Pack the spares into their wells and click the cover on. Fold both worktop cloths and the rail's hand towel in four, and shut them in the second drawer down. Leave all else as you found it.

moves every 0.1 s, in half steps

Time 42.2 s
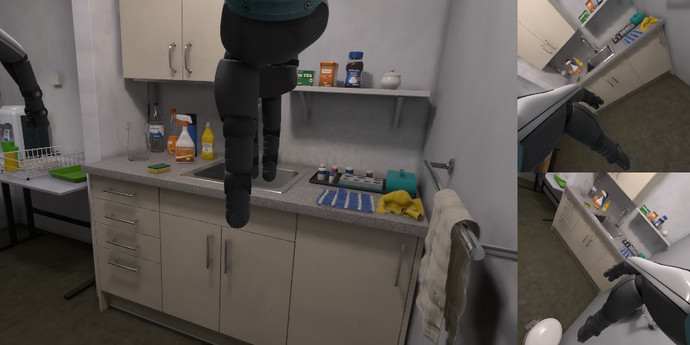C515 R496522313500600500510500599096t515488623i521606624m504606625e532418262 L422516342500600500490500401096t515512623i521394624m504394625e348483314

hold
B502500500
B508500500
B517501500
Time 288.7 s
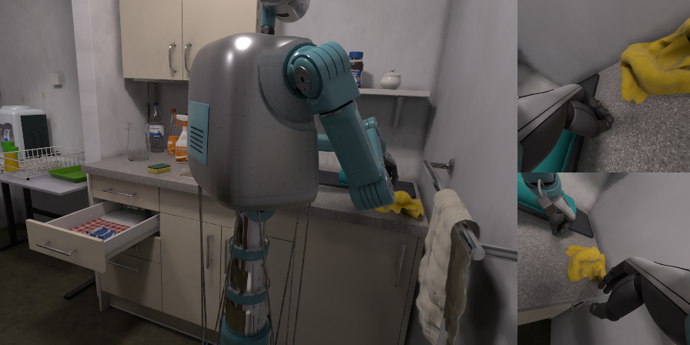C515 R603576509503600501590497543030t515524624i521569625m504569625e566557432 L614599572503600501402503478000t514455623i522449626m503450625e517543568

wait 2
Lt500500499
hold
R503502506500504500500t500498500i500502500m500502500 L502498500500504500500t500503500i501499500m499497501
R508508515500508500500e516490512 L502492500500512500500t499512501i501490501m498488502
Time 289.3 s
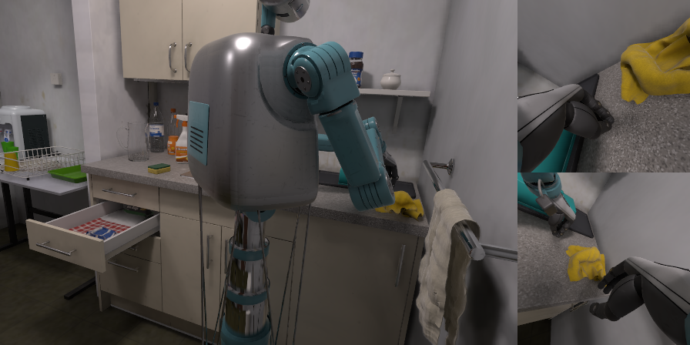C515 R604576509503600501591497542030t515524624i521570625m504570625e566557432 L614599572503600501402503479000t514456622i523449626m503450625e517542568

R514514526500514500500t500499500m500501500e520486523 L504486501500522500500t500522501i502481501m499481501
R524520533500522500500e508488539 L507480503500530500500t500522501i499479500m500482500
R525522541500526500500 L509476503500536500500t501514500i499486499m501487499
R525524545500526500500 L509474503498538500500t501506500i498494499m501494500
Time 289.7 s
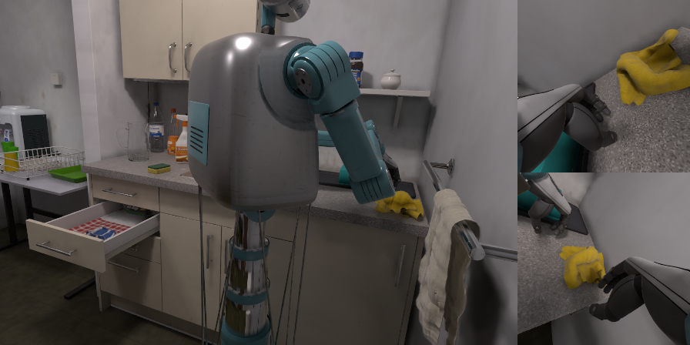C515 R608580516503600500596497528033t515523624i521571625m504571625e568554440 L616595572503600501400503500035t513479624i523428626m502429626e519539571

R525524545502528500500 L508476501498536500500t501501500m501498500
R527526544502528500500 L508478501500532500500i499500500
R527534542500526498500e509470555 L510482498500528500500m501500500
R524546539500526498500e520464547 L512484498500522500500
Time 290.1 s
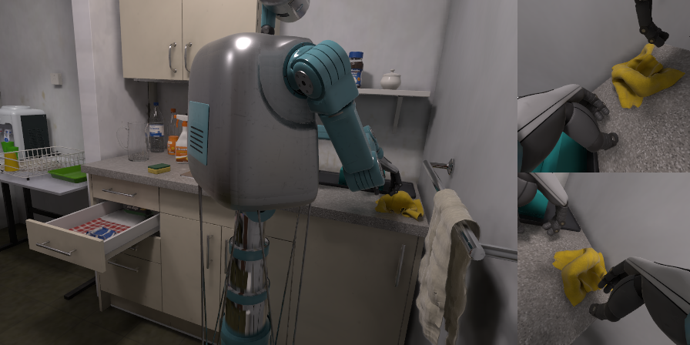C515 R613586526503600500600497508033t515523624i521571625m504571625e568550453 L618591572503600499403503523038t514480624i522426626m503427626e523534572

R521556527500522500500e519466540 L512490498500516500500t501499501i499501500m501501500
R515562516502514500500e513476528 L510494496500512500500
R511556508502510500500e509480519 L508494497500508500500
R507544503500506500500e508484515
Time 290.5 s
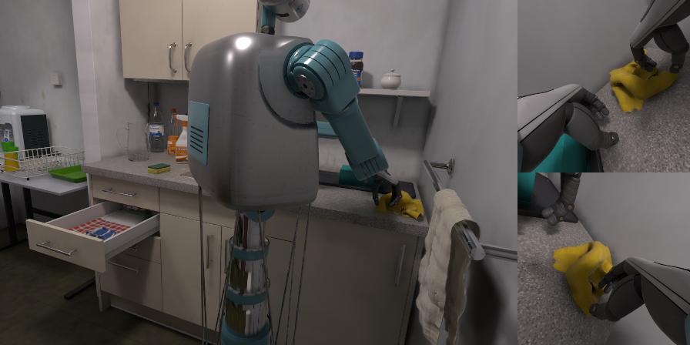C515 R617598530503600500600497496033t515523624i521571625m504571625e571544460 L620589571503600499406503533036t515479624i521427626m504428626e527530570

R504528501500504500500e506488509 L502500500
hold
hold
hold
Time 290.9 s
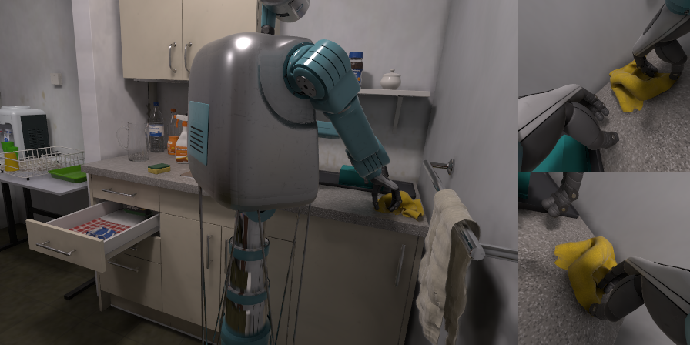C515 R618602530503600500600497494033t515523624i521571625m504571625e571542462 L620589571503600499406503533036t515479625i521427626m504428626e527530570

hold
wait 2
R502500500
hold
R502500502
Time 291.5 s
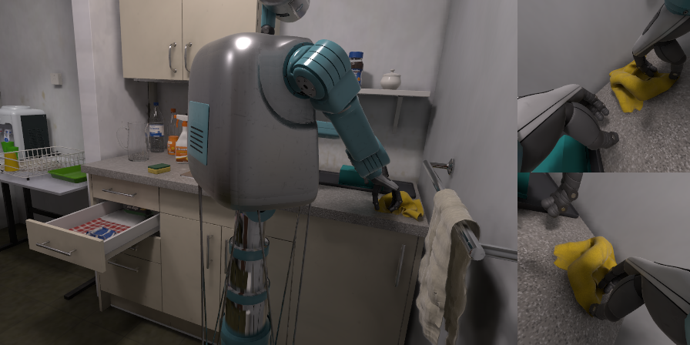C515 R618602530503600500600497494033t515523624i521571625m504571625e571542462 L620589571503600499406503533036t515479625i521427626m504428626e527530570

hold
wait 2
R500502500
R500504500
R500506500
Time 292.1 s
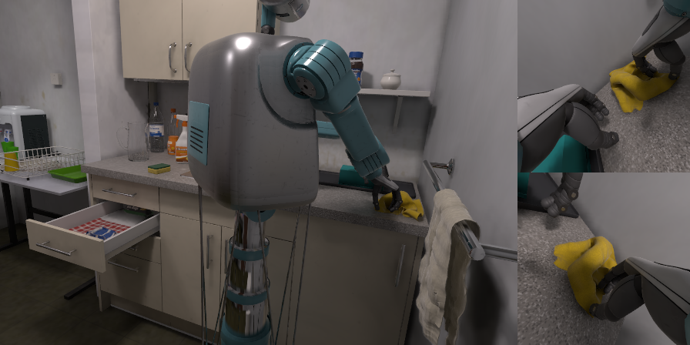C515 R618602530503600500600497494033t515523624i521571625m504571625e571542462 L620589571503600499406503533036t515479625i521427626m504428626e527530570

R500506500
R500506500
hold
R500506500
Rt501500500
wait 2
Rt501505500i500495500m500495500
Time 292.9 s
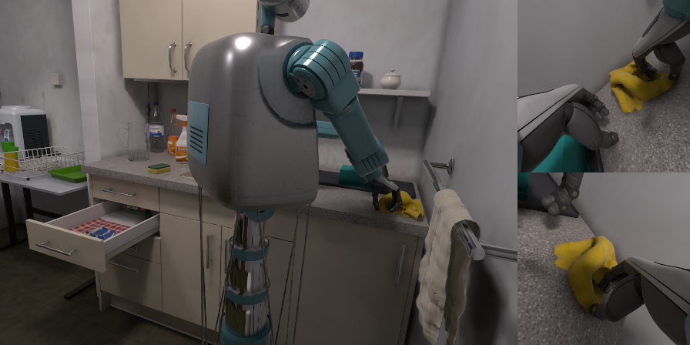C515 R618603530503600500600497494033t514523624i521571625m504571625e571542462 L620589571503600499406503533036t515479625i521427626m504428626e527530570

hold
Ri500495500m500495500
Rt500504500i500495500m500495500
Rt500504500i500495500m500495500
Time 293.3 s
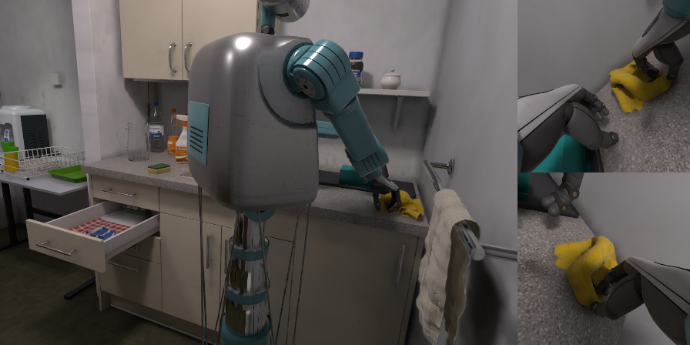C515 R618603530503600500600497494022t515528624i521565625m504564625e571542462 L620589571503600499406503533036t515479625i521427626m504428626e527530570

Rt500504500i500495500m500495500
Rt500504500i500495500m500495500
Rt500504500i500495500m500496500
Rt500504500i500494500m500496500
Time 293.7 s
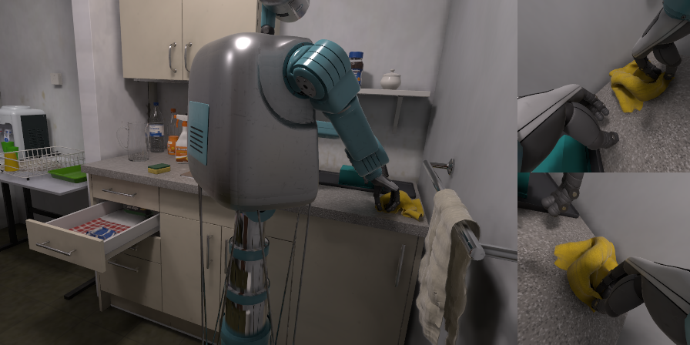C515 R618603530503600500600497494011t515532624i521559626m504558625e571542462 L620589571503600499406503533036t515479625i521427626m504428626e527530570

Rt500504500i500494500m500496500
Rt500505500i500494500m500496500
Rt500505500i500494499m500496500
Rt500506500i500493499m500496501
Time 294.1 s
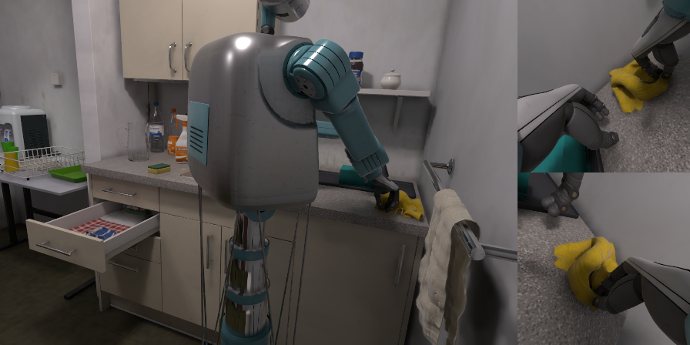C515 R618603530504600500600496494003t515536625i521553626m504554625e571542462 L620589571503600499406503533036t515479625i521427626m504428626e527530570

Rt500507499i500493498m500495500
Rt500502499i500498499m500495500
Rt501513496i499492497m500496498
Rt503532487i497480491m501491495
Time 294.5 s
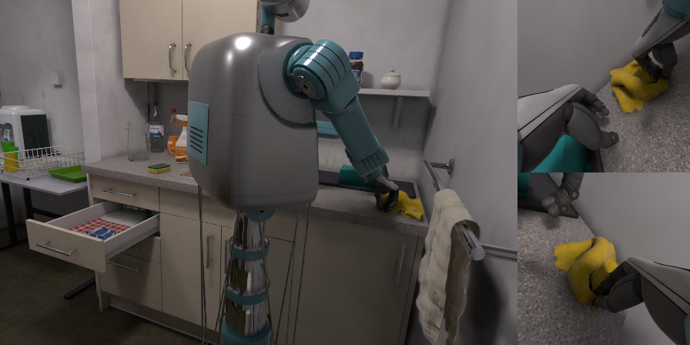C515 R618603530503600500600497494000t515536625i521552626m504550626e571542462 L620589571503600499406503533036t515479625i521427626m504428626e527530570

R498506498t506546474i496470483m501487491
Rt508548468i496468480m501486490
Rt508547469m500485491
Rm501485491
R500506498i496469481
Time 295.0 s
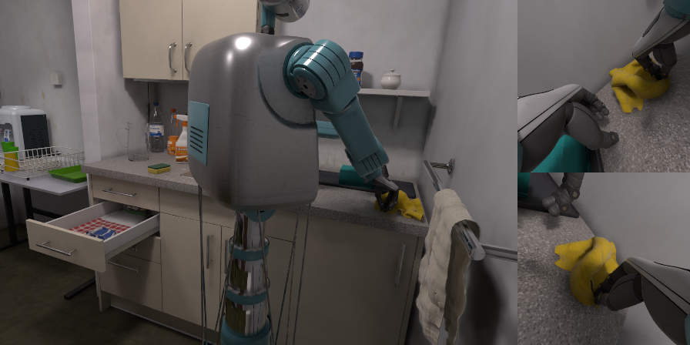C515 R618603530503600500600497494000t514541624i521548625m504549624e571542462 L620589571503600499406503533036t515479625i521427626m504428626e527530570

hold
hold
Ri496469480
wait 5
R495494495500498500500e508500489
R486488490e517502477
